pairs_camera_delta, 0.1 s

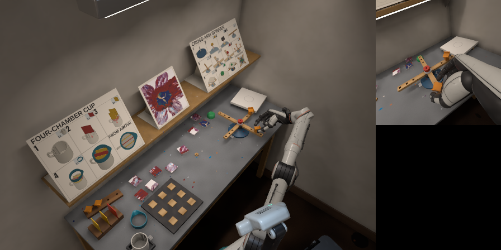R 437 13 1833, -72 59 36, -9 -59 80, 25, tips 21 34 176, 22 99 178, 9 61 103, -14 59 89, -30 56 83. Base. Camera 2202, 0 -71 -70

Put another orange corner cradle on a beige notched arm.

position x=+0 y=-20 z=-10 rotation rx=+0.4 ry=+2.1 rz=+0.7 grip=+1 thumb thumb_x=+0 thumb_y=+0 thumb_z=+0 index index_x=+0 index_y=-1 index_z=+0 middle middle_x=+0 middle_y=+1 middle_z=+3 ring ring_x=+0 ring_y=+0 ring_z=+3 little little_x=+1 little_y=+0 little_z=+1 | base forward=+0 left=+0 turn_left=+0.0
